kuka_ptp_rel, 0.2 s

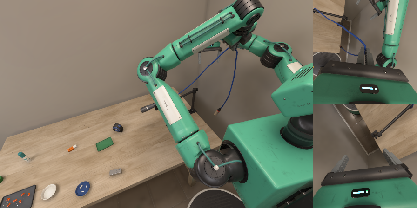R joints 112 4 -101 38 -65 108 -132, 732 -79 1269, -14 0 -99, 23 97 -3, 110. L joints 118 17 -58 102 93 -100 -73, 464 -35 1466, 51 -36 -78, 14 -86 48, 5. Torso joints 692. Camera -118 424 1738, 74 -10 -66, -21 -98 -8

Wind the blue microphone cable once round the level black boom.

R: PTP_REL {A1 -0.05, A2 -0.09, A3 -0.02, A4 -0.19, A5 -0.02, A6 0.01, A7 -0.10}
L: PTP_REL {A1 -2.11, A2 0.25, A3 0.11, A4 6.22, A5 1.11, A6 1.40, A7 4.56}
L: GRIP(0.0)
